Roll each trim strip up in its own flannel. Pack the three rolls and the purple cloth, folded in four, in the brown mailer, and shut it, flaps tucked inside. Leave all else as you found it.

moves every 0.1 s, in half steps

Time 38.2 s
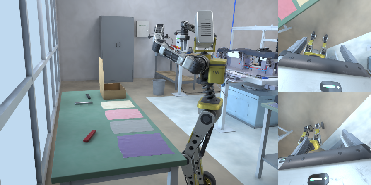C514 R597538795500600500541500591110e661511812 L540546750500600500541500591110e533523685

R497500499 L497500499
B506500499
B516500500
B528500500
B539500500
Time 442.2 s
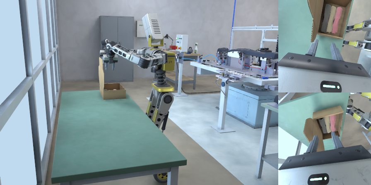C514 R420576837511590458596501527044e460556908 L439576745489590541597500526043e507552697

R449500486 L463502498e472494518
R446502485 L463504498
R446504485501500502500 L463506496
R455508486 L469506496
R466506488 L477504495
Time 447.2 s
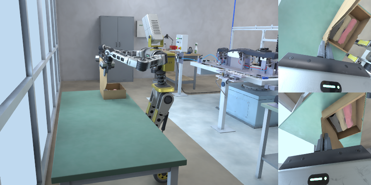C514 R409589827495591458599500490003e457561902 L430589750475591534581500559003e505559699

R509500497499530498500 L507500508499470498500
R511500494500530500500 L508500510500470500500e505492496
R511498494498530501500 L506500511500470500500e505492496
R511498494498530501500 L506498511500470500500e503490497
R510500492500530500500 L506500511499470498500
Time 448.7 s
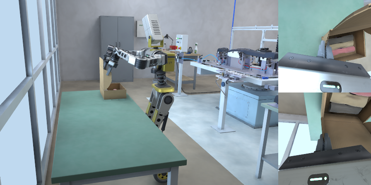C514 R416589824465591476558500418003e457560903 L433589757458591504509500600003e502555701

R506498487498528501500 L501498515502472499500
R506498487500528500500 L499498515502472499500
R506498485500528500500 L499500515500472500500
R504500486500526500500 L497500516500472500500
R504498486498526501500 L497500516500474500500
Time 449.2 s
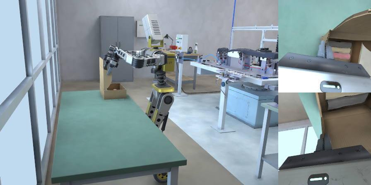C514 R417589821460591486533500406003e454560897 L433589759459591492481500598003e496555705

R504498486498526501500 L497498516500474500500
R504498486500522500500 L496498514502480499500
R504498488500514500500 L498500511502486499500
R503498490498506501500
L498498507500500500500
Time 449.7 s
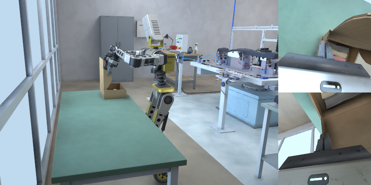C514 R417589820458591494514500401003e452559891 L433589761461591485464500593003e492554709

hold
hold
R503498490500500500500 L498500507500498500500e496494501
R503498490500506500500 L499500509501494502500e494492506
R502500489498510501500 L498500511501488502500
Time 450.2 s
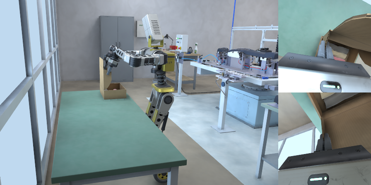C514 R417589819458590496511500401003e452559890 L433589761461591483460500592003e491553710

R504500486497514499500 L496498514501484502500
R504498486499516498500 L496498514502484499500
R503498484499516498500 L496498512502484499500
R503498484500516500500e494482483 L496498514501484502500
R504498486498514501500e495470485 L494500515501484502500e487486517
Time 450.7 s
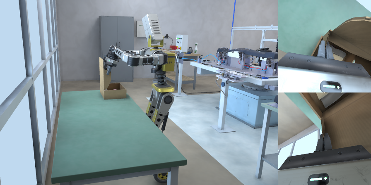C514 R417589818457590503493500400003e450557885 L432589762465591476444500583003e488553715

R502498487498512501500e495474487 L494498513501488502500e490480514
R502498489497508499500e498482488 L496498512501492502500e493482511
hold
R503498490
hold
hold
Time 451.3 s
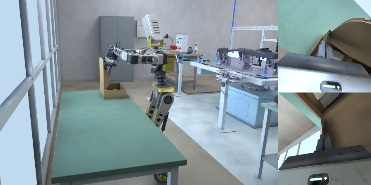C514 R417589817458590507484500401003e450554884 L432589763467591473437500578003e487550716

R504498492499496498540 L497498510502504499540
R504498492500496500540 L497498510502504499540
R501498496500498500540 L498498505501502502540
R499500498500498500527 L500500500501500502535
L500500500500500500500
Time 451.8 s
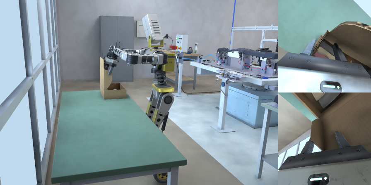C514 R417589816458590506486500401070e450553883 L431589764466591474438499578070e486550717

R500500500
L500500500
hold
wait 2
R499500504500496500500 L501500497500506500500
R499500511500488500500 L503500497500512500500
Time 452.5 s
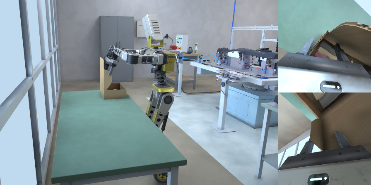C514 R417589817458590505488500401070e450553884 L432589764466591475440499580070e487550716

R501500515499480498500 L505500496500520500500
R501502515499476498500 L505500496498524501500
R501502515500474500500 L506500492498526501500
R500502513500474500500 L504500492499528498500
R499500511500474500500 L504500492499528498500
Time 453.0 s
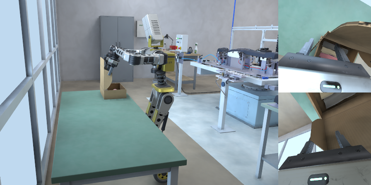C514 R417589820458591495512500401070e452554892 L433589762461591483461500592070e491550711

R499500509500474500500 L504500492500526500500
R498500507500480500500 L502500493500520500500
R499500503500486500500 L502500495500514500500
R500500500500492500500 L501500497500508500500
hold
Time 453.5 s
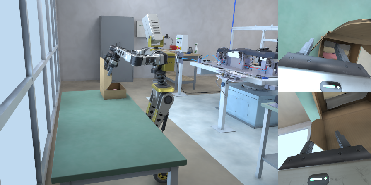C514 R417589821459591489526500403070e454555897 L433589761459591489475500597070e494551707

hold
R498500501
L497500499 B499500500
R494500500 L493500498 B497500500
R491500499 L491500499 B496500500
R489498498 L489500498 B494500500
R484500497 L484500497 B492500500
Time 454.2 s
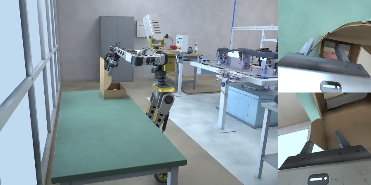C514 R417589822459591489526500403070e455555896 L433589761459591489474500597070e495551708

R482500496 L482500496 B490500500
R481500494 L480500496 B489500500
R477500493 L477500495e497494503 B488500500
R475500494 L475500494 B487500499
R473498495 L473498495 B486500499
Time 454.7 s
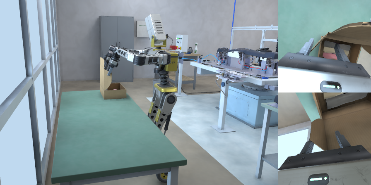C514 R417589822459591489525500403070e460555895 L433589761459591489474500597070e500551711

R471498495 L471500495 B485500500
R470500493 L468500494 B484500500
R470500491 L470500491 B484500500
R470500491 L470498493 B484500500
R468500494 L468500494 B484500500
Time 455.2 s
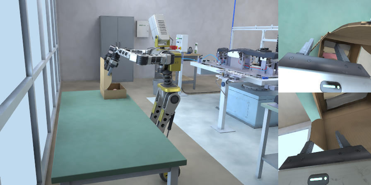C514 R417589822459591489525500403070e467555893 L433589761459591489474501597070e505551716

R468500494 L468500494 B484500499
R470500493 L470500493 B484500499
R470500493 L470500493 B485500500
R473500495 L473500495 B486500500
R475500496 L475500494 B487500500
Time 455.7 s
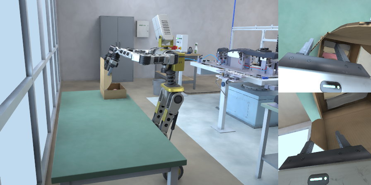C514 R417589822459591489525500403070e474554890 L433589761459591489475500597070e510551722

R477500495 L477500495 B488500500
R479500494 L480500496 B489500500
R482500496 L482500496 B490500500
R486500496 L484500497 B492500500
R489500498 L489500498 B494500500
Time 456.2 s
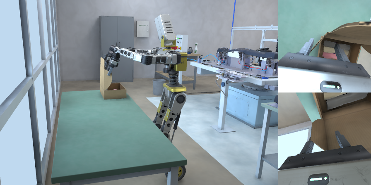C514 R417589822459591489525500403070e479554887 L433589761459591489475501597070e514551726

R491500499 L491500499 B496500500
hold
R497500499
hold
hold
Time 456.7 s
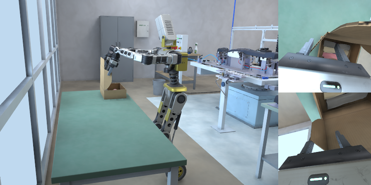C514 R417589822459591489525500403070e480554886 L433589761459591489475500597070e514551727

hold
R502500499501502496493 L503500501501498496493
R504498499501504491500 L504498501503496490500
R506498498504504486493 L505498502506494485493
R508496499504506482500 L505496502507492483500
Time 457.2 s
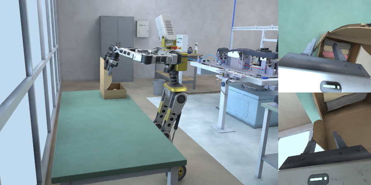C514 R418589822465593491523500403056e479553883 L434589761465593490472500596056e513550729

R508496499504506480493 L506496504506492481493
R508496499504506480500 L507496502506492481500
R508498499505506484493 L507498502505494484493
R506496498502506489500 L505498502504496488500
hold
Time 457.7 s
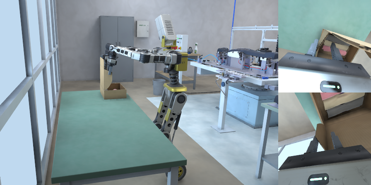C514 R420588822480598496517500402042e479550876 L436588762481598493466500594043e510549735

R501498502501500497500
hold
hold
R502502499500500500493 L500500500500500500493
hold
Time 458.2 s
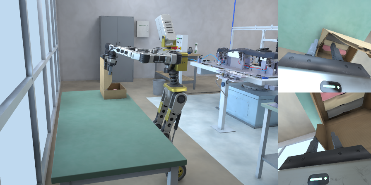C514 R420588822481598496517500402039e479550875 L436588762481598494466500594039e510549735

R500502500500500500493 L500500500500500500493
R499500498500500500493 L500500500500500500493
R499500498500500500493 L500500500500500500493
L500500500500500500493
R500500500500500500493 L500500500500500500493
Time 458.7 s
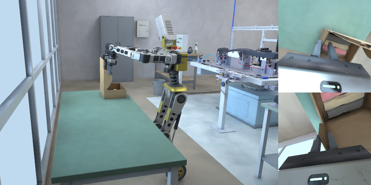C514 R420588822481598497518500402025e479550875 L436588762481598494466500594022e510549735

L500500500500500500493
R500500500500500500493 L500500500500500500493
L500500500500500500494
R500500500500500500496 L500500500500500500496
L500500500500500500497
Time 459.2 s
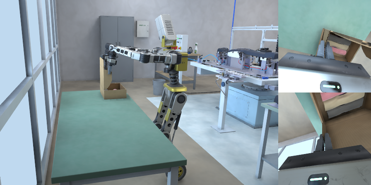C514 R420588822481598497518500402005e479550875 L436588762481598494466500594005e510549735

R500500500500500500497 L501500502500500500497
hold
hold
hold
R503502501499500504500 L503502501499500503504
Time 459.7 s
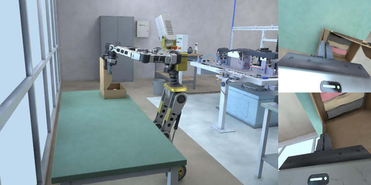C514 R420588822481598496518500402003e479550875 L436588762481598493466500594003e510549735

R507504502498502507504 L507504502498500507500
R510506503498502511500 L511506502498500511500
R515508506496500514500 L516508505496498514500
R517508507496500514500 L518510504496498514500
R517508507496500514500 L516510505496500514500
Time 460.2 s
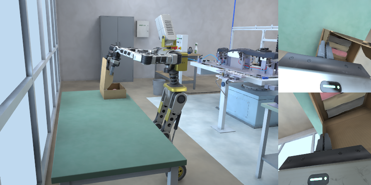C514 R424590823469595493517499402003e479553884 L440590763469595490466499594003e514551728

R516510505496500514500 L516512503496500514500
R516510505496500514500 L516512505496500514500
R516510505496502514500 L518512504496500514500
R518510504496502514500 L518514504498500513500e515504476
R516512505496500514500 L516514503498500513500
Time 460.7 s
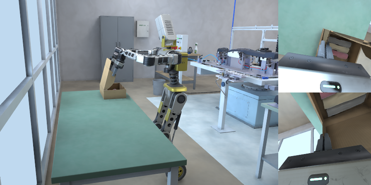C514 R428593824455589490517497402003e481556894 L444593765456589487466497594003e518553722

R516512503496500514500 L516514503498500513500
R516512503496500514500 L516516503496498514500
R516514503496500514500 L516516503496498514500
R516514503496500514500 L516518503498500511500
R514514504498500511500 L514518504498500511500
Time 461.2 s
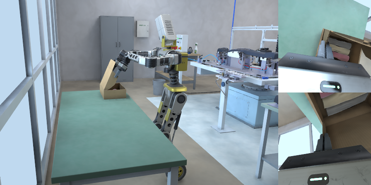C514 R432596825442581486518496402003e484560901 L448596766444581483467496594003e522556717

R514514504498500511500 L513518502498500511500
R514516504496500512500 L514520504498500511500
R511512502498500511500 L511518502499500509500
R509508501498500507500 L509514501500500506500
hold
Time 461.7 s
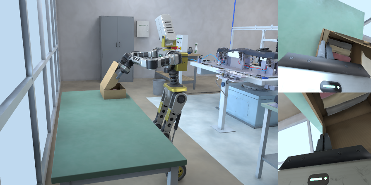C514 R435599826434574484518495402003e486563905 L451599766435574481467495594003e524559715

R502502499 L502506499500500500500
hold
hold
R502504499501500502500 L504508501500500500500
R504508501499500504500 L507514502499500504500
R509514501499500509500 L509518501498500507500
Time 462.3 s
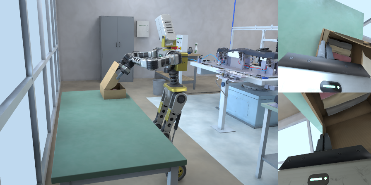C514 R436600826433572483518495402003e486564906 L452600767433572481467495594003e524560715

R510516503499500511500 L511522501499500509500
R510516503498500511500 L511524501499500509500
R510516503498500511500 L511524501497500510500
R509516501498500511500 L509524501498498511500e504514499
R509516501498500511500 L509522501498498511500e504514499
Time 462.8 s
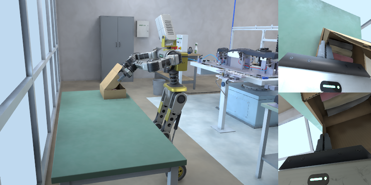C514 R439604827425563481519494402003e489569909 L455604767425563478468494594003e526564714

R507516502498500511500 L508522499497500510500e504512499
R508516499498500511500e501500504 L506522500497500510500
R511514490498498511500e485454493 L506522500499500509500
R509514495497500510500e474408479 L506520500499500509500
R510514492498498507500e469380458 L505518502498500507500e502508499
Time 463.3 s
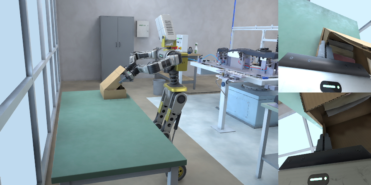C514 R441608827418553479520493402003e487561908 L457608768419553477468493595003e527568714

R506512498499498504500e475366439 L503514503498500505500e501512502
R500504506501500502500e487396450 L503510503
Re498450475
L501506502
hold
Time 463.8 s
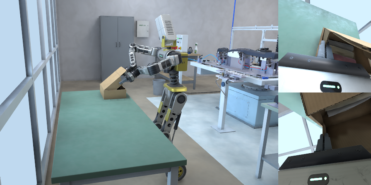C514 R441610827416550479521493402003e484542899 L457609768417550476468493595003e527570714

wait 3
R498498501
hold
hold
L500500500500500500500
hold
hold
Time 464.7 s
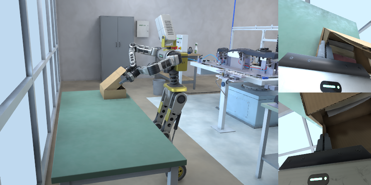C514 R441609827416551479521493402003e484541899 L457609768417550476468493595003e527569714

hold
hold
L500500500
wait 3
R500500500500500500523 L500500500500500500523
hold
R500500500
hold
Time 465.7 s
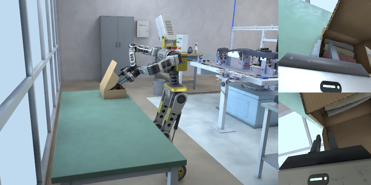C514 R441609827416551479521493402026e484541899 L458609768417551476468493595026e527569714

hold
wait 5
R502502499
hold
hold
R510494516500500500524e506480504 L499494498498502505500
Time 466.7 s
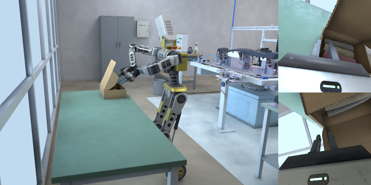C514 R442609828416551479521493402026e484542899 L457609768417550476468493595026e527569714

R519488531502500499500e511450502 L498488494493506511500
R517480538503496497500e522454526 L497478491489508517500
R510476537506490494500e531476559 L494470489486508522500
R503478533509482489500e540488573 L491468492485510524500
R499478528512476485500e544488572 L489474493485510524500
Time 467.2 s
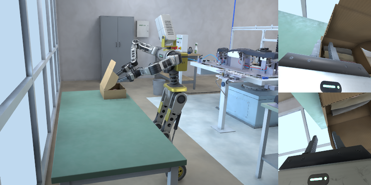C514 R445604837422557474530497405050e490533910 L456602766408532478477499597026e530568712

R497480522514476485500e542486560 L489482491488508521500
R496478520512476485500e539484546 L487490494491506516500
R498480520511474483500e538480536 L484496495494504508500
R498480520513474483500e533478527 L480500496
R499482515514476485500e525478517 L475504494
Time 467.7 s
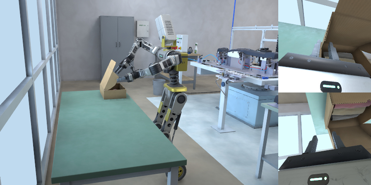C514 R444598842439571465551501414050e501528922 L451601764404521480481503598026e530568711

R498482513512476485500e520478510 L473506495
R500482513512474485500e517480507 L477506495
R499482511514474485500e510490505 L483506500
R501482508513474483500e502504506 L491504499
R504484505513474483500e498512505
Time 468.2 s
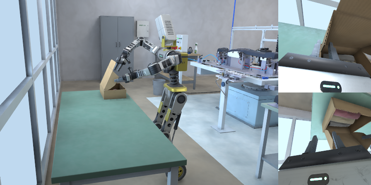C514 R444593845459583461570502429050e504525924 L447602763404521480480503598026e529569712

R505484502513474487500e492516501
R504484501514474491500e489516498
R500482500514472493500e485516493
R498482501515472495500e486510490
R496484499516472497500e483502482
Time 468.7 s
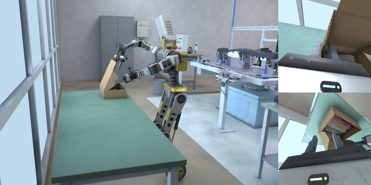C514 R444588846475590465586504449050e501529923 L447602763404521480480503598026e529569712

R495484498516472499500
R493484498516474499500
R490484497516474499500
R489484498516472497500
R486484496516472497500
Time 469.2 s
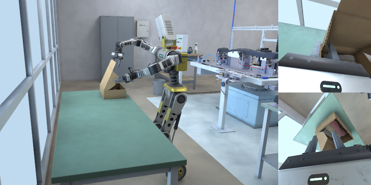C514 R442584845485595473596508474050e497527916 L447602763404521480480503598026e529568712

R484484497516474499500
R484484495516474499500
R483484493516472497500
R483484493516472497500
R482484491516474499500
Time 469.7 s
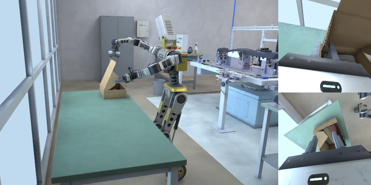C514 R437580843492599485600508500050e491525905 L447602763404521480480503598026e529568712

R480486492516474499500
R480486490516472499500
R480486490516474499500
R482488491512480498500
R487492494508484499500
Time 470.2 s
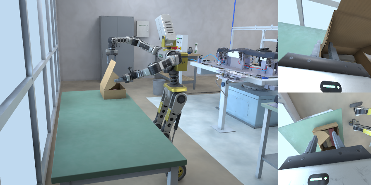C514 R432576841496600497597504524050e487524892 L447602763404521480480503598026e529568712

hold
hold
R500500500
hold
R500500500502500499500
R500500500
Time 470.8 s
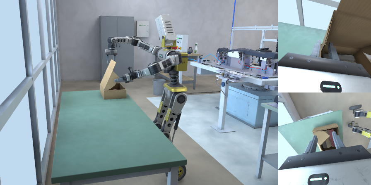C514 R432576841496600499596504526050e487524891 L447602763404521480480503598026e529568712

R500500500500500500500 L500500500500500500493
hold
L500500500500500500493
L500500500500500500493
L500500500500500500495
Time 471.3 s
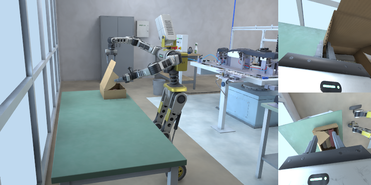C514 R432576841496600499596504526050e487524891 L447602763404521480480503598010e529568712

L501500502500500500496
hold
L501500502500500500497
hold
L500500500
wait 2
L500500500501500502504
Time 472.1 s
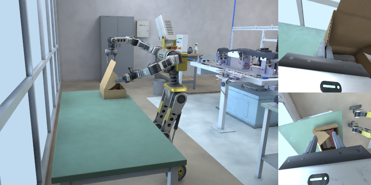C514 R432576841496600499596504526050e487524891 L447602763404521480480503598003e529569712

L503502501501500504500
L503502503500498506500
L506502504501496510500
L508502504500496513500
L506504504499496511500
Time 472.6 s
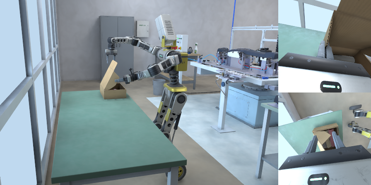C514 R432576841496600499596504526050e487524891 L448603764404514477477502597003e529572713

L506506504501496510500
L506506504499498511500
L508508504499498511500
L508510504501498508500
L506512504501498508500
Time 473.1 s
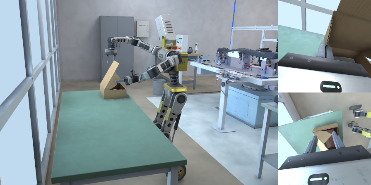C514 R432576841496600499596504526050e487524891 L449604765404506474474500597003e528575716

L508514504501498508500
L510516503501500508500
L497500499501500496500
hold
hold
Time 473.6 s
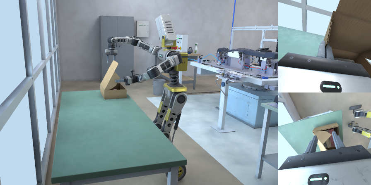C514 R432576841496600499596504526050e487524891 L449603765404504474474500596003e528577716

hold
hold
hold
R499508504493500498500
R501516510486500496500
R503528516478500493500 L500504500
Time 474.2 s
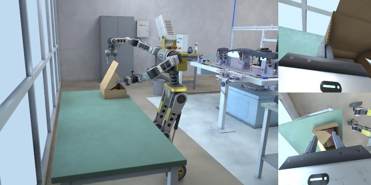C514 R432578842498600492597504526050e487525894 L449603765404504474474500596003e528577716

R505534515473500490500
R506536513469500490500
R507534508469498490500
R510534503469498490500
R511534501469500490500
